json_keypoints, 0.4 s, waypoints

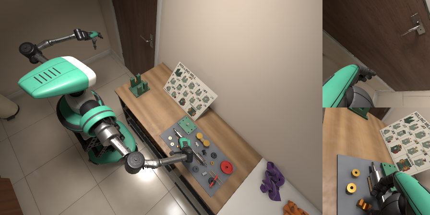R 393 -585 67, 5 0 -100, 63 77 3, 24, tips 15 27 125, 24 66 126, 6 66 126, -10 40 66, -22 39 60. L 384 485 258, 18 11 -98, -85 -48 -21, 96, tips 15 12 123, 21 -106 124, 4 -106 125, -13 -107 122, -28 -104 102. Base. Camera 42 -647 1187, 35 31 -88, 76 -64 7
{"right": {"points": [386.9, -584.1, 187.0, 378.5, -601.9, 66.5, 406.7, -567.4, 67.7], "thumb": [14.6, 26.9, 124.6], "index": [23.6, 66.4, 125.8], "middle": [5.8, 66.4, 125.8], "ring": [-9.7, 40.1, 66.1], "little": [-21.5, 39.1, 59.9]}, "left": {"points": [362.2, 472.1, 375.3, 334.3, 457.2, 245.8, 433.0, 513.1, 270.1], "thumb": [15.1, 12.0, 123.1], "index": [21.1, -105.7, 124.2], "middle": [4.0, -106.2, 125.3], "ring": [-12.5, -106.9, 121.5], "little": [-28.1, -104.4, 102.2]}, "base": [0.0, 0.0, 0.000]}

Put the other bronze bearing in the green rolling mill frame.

{"right": {"points": [386.6, -582.7, 167.1, 378.2, -600.5, 46.6, 406.4, -566.1, 47.8], "thumb": [14.6, 26.6, 124.7], "index": [23.6, 66.2, 125.9], "ring": [-9.8, 40.1, 65.3], "little": [-21.4, 39.1, 60.0]}, "left": {"points": [362.4, 472.0, 375.2, 334.5, 457.1, 245.7, 433.2, 513.0, 269.9]}, "base": [0.0, 0.1, 0.000]}
